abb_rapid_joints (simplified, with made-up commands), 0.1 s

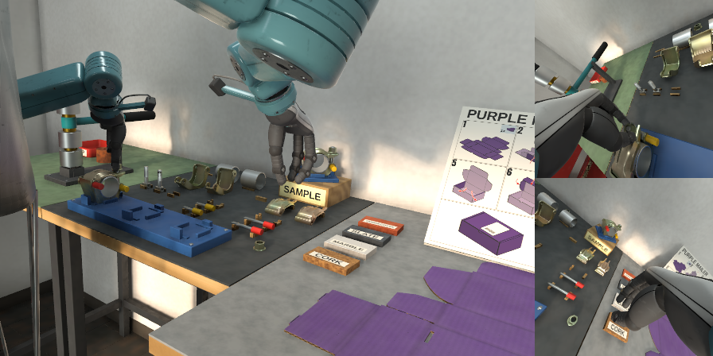R joints 60 42 -77 103 31 -69 67, 518 -179 145, 0 1 -100, 100 0 0, 17, tips 15 31 124, 21 63 125, 4 63 125. L joints 19 19 -36 109 -13 -113 89, 415 237 96, -1 0 -100, -48 -88 0, 3, tips 15 -33 124, 16 -60 125, 6 -43 71. Torso joints 399. Base. Camera -48 -671 335, 70 67 -25, 70 -71 6
T_ROB_R: MoveAbsJ [60.4,41.7,-76.5,103.1,30.8,-69.0,66.9], v10, fine, tool0;
T_ROB_R: g_MoveTo 16.6;
T_ROB_R: Set_thumb [14.6,31.1,124.1];
T_ROB_R: Set_index [21.4,62.6,125.4];
T_ROB_R: Set_middle [4.4,62.9,125.4];
T_ROB_L: MoveAbsJ [19.1,19.3,-35.9,109.2,-13.3,-113.2,88.6], v10, fine, tool0;
T_ROB_L: g_MoveTo 3.3;
T_ROB_L: Set_thumb [15.2,-33.4,123.9];
T_ROB_L: Set_index [16.4,-60.0,125.3];
T_ROB_L: Set_middle [6.4,-43.4,70.9];
Set_torso [399.2];
Set_base [0.0,0.0,0.0];

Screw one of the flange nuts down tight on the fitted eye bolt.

T_ROB_R: MoveAbsJ [60.4,41.7,-76.5,103.2,30.8,-69.0,67.0], v10, fine, tool0;
T_ROB_R: g_MoveTo 17.3;
T_ROB_R: Set_thumb [14.7,31.0,124.1];
T_ROB_R: Set_index [21.4,63.4,125.1];
T_ROB_L: MoveAbsJ [18.0,21.7,-36.7,111.5,-12.2,-109.9,86.0], v100, fine, tool0;
T_ROB_L: g_MoveTo 0.0;
T_ROB_L: Set_thumb [16.9,-47.9,119.4];
T_ROB_L: Set_index [18.5,-45.5,120.4];
T_ROB_L: Set_middle [6.4,-43.4,68.5];
Set_base [0.1,-0.1,0.0];
